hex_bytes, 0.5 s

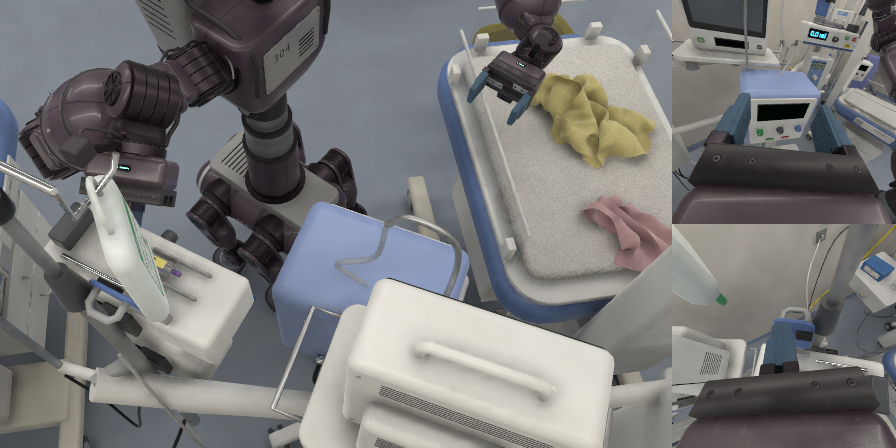R -243 650 327, -15 48 -86, -99 0 17, 0. L 300 893 741, -60 0 -80, -80 0 60, 75. Camera 1507, 1 88 48, 100 -1 0

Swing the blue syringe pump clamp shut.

909904A797E780180EFFF800800800800800800334
